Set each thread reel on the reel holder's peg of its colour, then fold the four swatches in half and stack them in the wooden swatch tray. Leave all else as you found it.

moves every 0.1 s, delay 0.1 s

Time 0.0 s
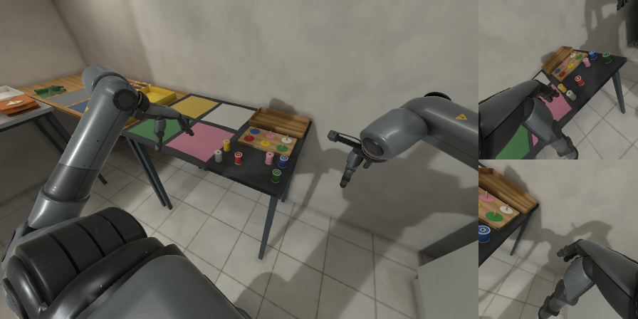C543 R584595341500600500562500579096t517487622i529606624m506607625r482607621e612546243 L449582364501600500438501422096t517513622i529394623m506393625r482393621e401592286 E539542

hold
E510500
E535500
E568499
E599499
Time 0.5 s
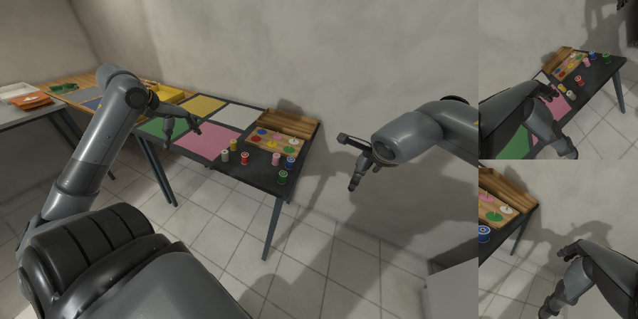C543 R592595335500600500568500574096t517487622i529606624m506607625r482607621e612546234 L459582368501600500432501426096t517513622i529394623m506393625r482393621e406592294 E543542

E617498
E617499
E599499
E565499
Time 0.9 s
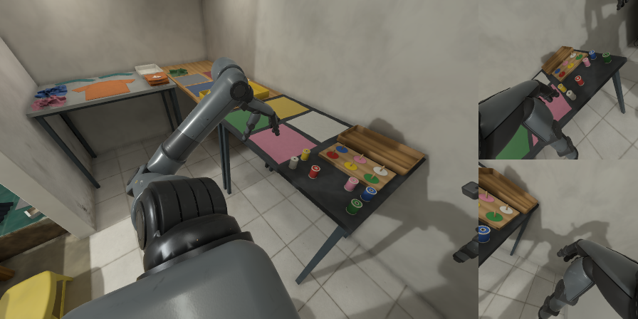C542 R630595282500600500594500535096t517487622i529606624m506607625r482607621e602546183 L527582372501600500406501466096t517513622i529394623m506393625r482393621e446592330 E570542

hold
hold
hold
hold
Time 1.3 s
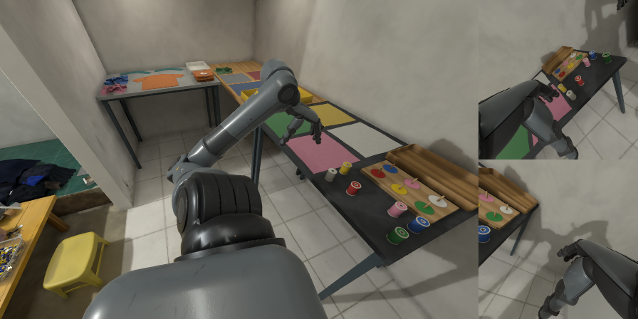C542 R637595260500600500598500519096t517487622i529606624m506607625r482607621e593546167 L550582365501600500402501482096t517513622i529394623m506393625r482393621e463593338 E580542

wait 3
R500496500e500496500 L500496500e500496500
R500488500e500488500 L500488500e500488500
R500480500e500481500 L500480500e500481500
R500477499e500478500 L499477499e500478500
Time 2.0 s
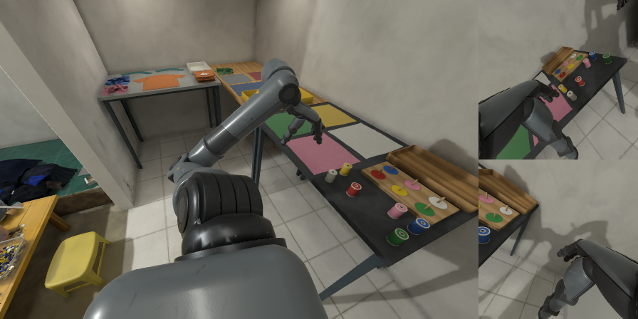C542 R637595260500600500598500518096t517487622i529606624m506607625r482607621e593546167 L550582365501600500402500482096t517513622i529394623m506393625r482393621e463592338 E580542

R500478499e500478500 L499477499e500478500
R500482500e500480500 L500482500e499481499
R500489500 L501490500e499488499
hold
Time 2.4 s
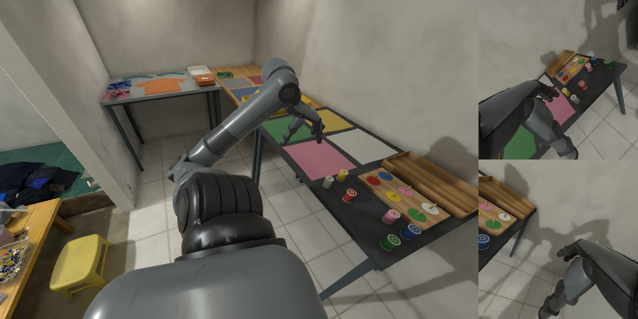C542 R637595260500600500598500518096t517487622i529606624m506607625r482607621e593546167 L550582365501600500402501482096t517513622i529394623m506393625r482393621e464592338 E580542

L500500500
R500500500
hold
hold
B500500502
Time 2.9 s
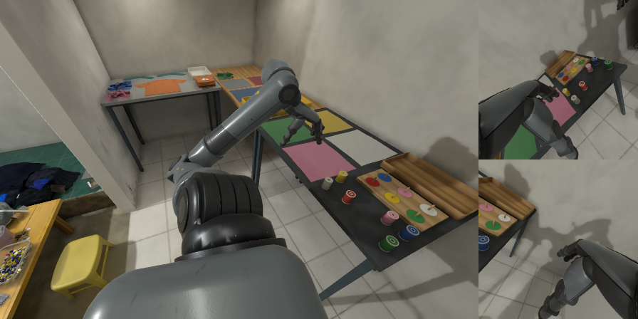C542 R637595259500600500598500518096t517487622i529606624m506607625r482607621e593546167 L551582365501600500402500482096t517513622i529394623m506393625r482393621e463592338 E580542

B500500507
B500500515
B500500524
R499499501 L498500501 B500500532
